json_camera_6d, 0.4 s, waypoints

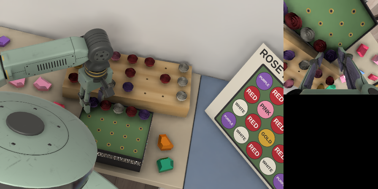R -147 19 1428, -14 59 79, -82 38 -43, 42. Base. Camera 1261, 13 -59 -79
{"arm": {"position": [-0.147, 0.019, 1.428], "rotation": [0.555, 0.709, -0.436, -0.821, 0.381, -0.425], "gripper": 0.042}, "base": [0.000, 0.000, 0.000]}

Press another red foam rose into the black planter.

{"arm": {"position": [-0.133, -0.019, 1.397], "rotation": [0.562, 0.705, -0.432, -0.816, 0.388, -0.428], "gripper": 0.042}, "base": [0.000, 0.000, 0.000]}
